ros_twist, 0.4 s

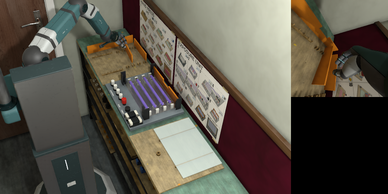R 468 -577 949, -8 -52 -85, 90 -40 16, 18, tips 15 31 125, 23 63 125, 7 63 125. Base. Camera -1279 75 2225, 66 -31 -68, -42 -91 0

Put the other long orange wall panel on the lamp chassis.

twist: {linear: {x: 0.229, y: 0.056, z: 0.000}, angular: {x: -0.29, y: 0.24, z: 0.56}}
gripper: {position: 0.018}
thumb: {thumb_x: 0.000, thumb_y: 0.000, thumb_z: 0.000}
index: {index_x: 0.000, index_y: 0.000, index_z: 0.000}
middle: {middle_x: 0.000, middle_y: 0.000, middle_z: 0.000}
cmd_vel: {linear: {x: 0.000, y: 0.000}, angular: {z: 0.000}}
